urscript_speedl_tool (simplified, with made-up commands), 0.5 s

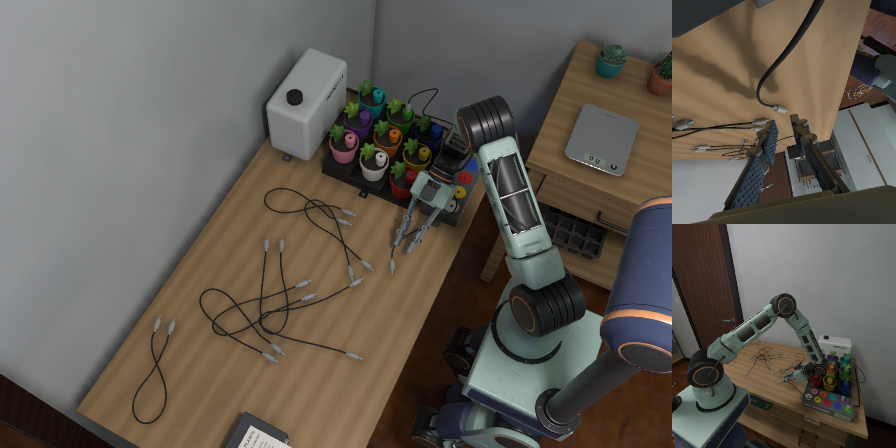R 187 1443 771, -42 67 -62, 83 0 -56, 24. Base. Camera 1511, 0 87 50, 100 0 0

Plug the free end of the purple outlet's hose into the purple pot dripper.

speedl(in_tool([0.010, 0.000, 0.022, 0.00, -0.03, 0.01]), a=5)
rq_move(210)
set_base([0.000, 0.000, 0.000])
